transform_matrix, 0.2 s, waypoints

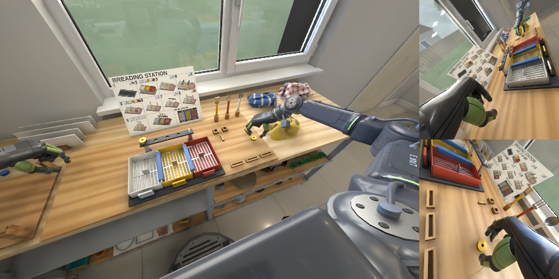R 476 -421 854, 0 0 -100, 71 71 0, 41, tips 15 18 124, 24 75 125, 7 75 125, -10 40 66, -22 39 59. L 483 336 981, 15 -20 -97, -56 79 -25, 9, tips 15 -30 125, 16 -64 125, 6 -43 74, -10 -40 66, -21 -39 60. Base. Camera 95 -28 1369, 62 -23 -75, -35 -94 0
right matrix: -0.706 0.708 -0.003 0.476 0.708 0.706 0.001 -0.421 0.002 -0.001 -1.000 0.854; gripper: 0.041; thumb: 0.015 0.018 0.124; index: 0.024 0.075 0.125; middle: 0.007 0.075 0.125; ring: -0.010 0.040 0.066; little: -0.022 0.039 0.059
left matrix: -0.819 -0.556 0.145 0.483 -0.574 0.794 -0.199 0.336 -0.005 -0.247 -0.969 0.981; gripper: 0.009; thumb: 0.015 -0.030 0.125; index: 0.016 -0.064 0.125; middle: 0.006 -0.043 0.074; ring: -0.010 -0.040 0.066; little: -0.021 -0.039 0.060
base: 0.000 0.000 0.000

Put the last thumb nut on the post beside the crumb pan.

right matrix: -0.706 0.708 0.005 0.476 0.708 0.706 -0.002 -0.420 -0.005 0.002 -1.000 0.848; gripper: 0.042; thumb: 0.016 0.018 0.124; middle: 0.006 0.075 0.125; ring: -0.010 0.040 0.065; little: -0.021 0.039 0.059
left matrix: -0.819 -0.556 0.145 0.483 -0.574 0.794 -0.200 0.336 -0.004 -0.248 -0.969 0.981; middle: 0.006 -0.044 0.074
